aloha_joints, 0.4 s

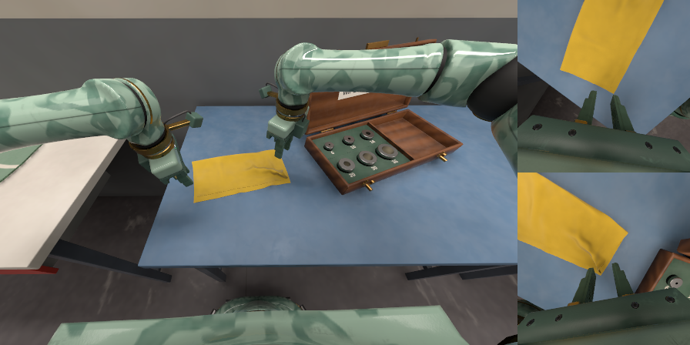R joints 110 25 -101 96 126 -97 48, 513 -82 95, 3 2 -100, 78 -63 1, 31. L joints 101 49 -89 126 116 -103 43, 432 172 93, 13 -7 -99, -91 -41 -9, 27. Torso joints 267. Base. Camera 171 -2 443, 60 -2 -80, -4 -100 0
[1.759, 0.861, -1.561, 2.205, 2.029, -1.792, 0.755, 0.24, 1.914, 0.430, -1.755, 1.667, 2.192, -1.687, 0.836, 0.28, 0.267, 0.000, 0.000, 0.000]

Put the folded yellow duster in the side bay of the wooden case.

[1.794, 0.852, -1.630, 2.354, 1.791, -1.733, 1.447, 0.30, 1.955, 0.314, -1.827, 1.510, 2.151, -1.577, 1.279, 0.31, 0.267, 0.000, 0.000, 0.000]
